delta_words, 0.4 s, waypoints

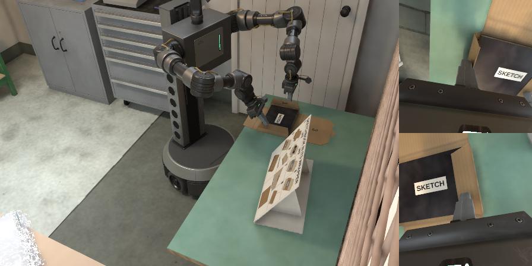R 260 1262 1546, 53 82 -23, -41 0 -91, 0. L 405 1244 1703, 1 100 0, -43 0 -90, 0. Base. Camera 2062, -4 65 76, 100 6 0

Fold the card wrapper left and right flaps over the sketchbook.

R down 5 near 1 tipaway 0 L left 12 down 8 near 26 open 1 B500500500
